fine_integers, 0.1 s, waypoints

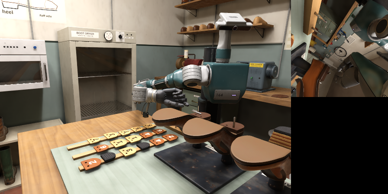R 326 -252 992, 84 55 -3, -55 84 0, 5, tips 15 32 125, 15 61 126, 6 43 74, -9 40 66, -21 39 59. Base. Camera 1098 -396 1208, -97 -3 -23, -3 100 1
32649,-25187,99201,-4642,15484,4463,520,1463,3205,12481,1535,6136,12552,624,4313,7386,-944,3985,6609,-2086,3913,5909,0,0,0

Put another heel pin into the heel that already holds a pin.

33876,-24356,97828,-4586,15237,4501,385,1479,3213,12482,1566,6021,12546,618,4318,7402,-948,3977,6610,-2065,3916,5914,-6,-5,2
